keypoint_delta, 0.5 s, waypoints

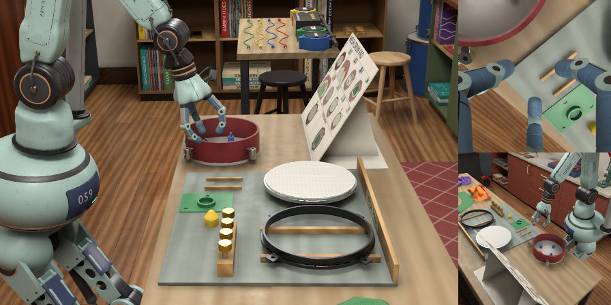R -74 570 1533, 28 96 0, 35 -10 -93, 50, tips 0 -33 147, 28 17 147, -28 17 147. Base. Camera 1538, -1 38 93, 100 3 0

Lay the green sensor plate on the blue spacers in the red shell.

R535533311417503479462515518t500500500i500499500m499500500
